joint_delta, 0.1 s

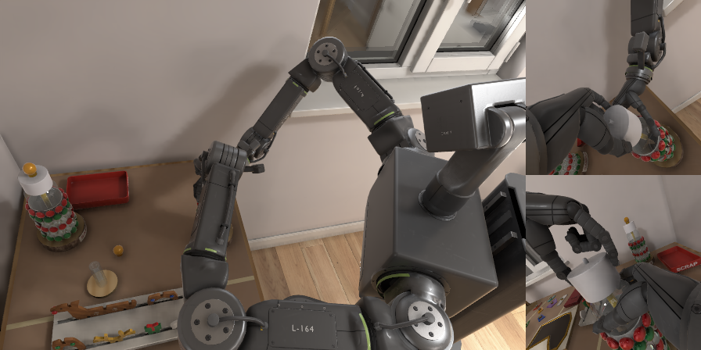R joints -66 140 29 109 -101 -33 -91, 488 -62 187, -24 91 -34, 97 26 0, 64, tips 12 -1 106, 18 76 106, 3 77 105, -10 78 102, -23 88 86. L joints 91 23 -83 103 76 -64 28, 491 -65 247, 0 0 -100, -58 82 0, 36, tips 13 -5 105, 13 -71 105, 6 -37 53, -9 -36 47, -18 -35 43. Torso joints 677. Base. Camera 322 464 915, 7 -66 -74, -96 -26 14

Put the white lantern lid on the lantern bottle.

R500501499499499500504485t500513501i499488500m500495500r500498499l500500500 L461486547403685493111485t501482499i501517498m500500500r500500500l500500500 B500500500
